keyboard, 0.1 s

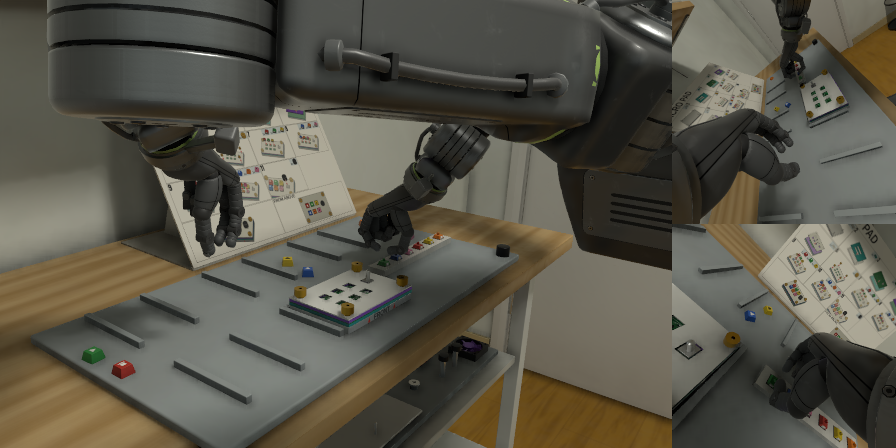R 82 322 886, 0 100 0, -80 0 60, 5, tips 15 27 91, 15 52 91, 5 36 63, -9 34 56, -18 33 50. L -123 222 639, 0 100 0, -32 0 -95, 21, tips 13 -23 104, 20 -56 106, 5 -57 105, -9 -34 55, -18 -33 50. Base. Camera 361, 1 30 95, 100 -3 0

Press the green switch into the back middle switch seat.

R> d1 f3
